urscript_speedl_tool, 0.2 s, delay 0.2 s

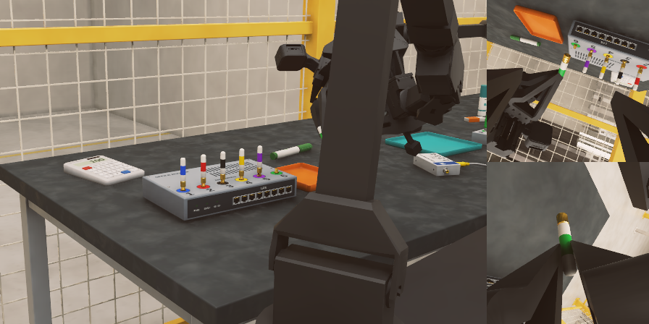R 136 227 1050, -26 68 -69, 20 -66 -73, 7. L 179 206 941, -33 49 81, -89 12 -44, 66. Camera 376, 0 26 97, 100 -2 0

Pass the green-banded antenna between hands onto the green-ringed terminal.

speedl(in_tool([-0.074, -0.208, -0.055, 1.14, -0.28, -0.77]), a=5) # right
rq_move(255) # right
speedl(in_tool([0.000, 0.000, 0.000, 0.00, 0.00, 0.00]), a=5) # left
rq_move(2) # left
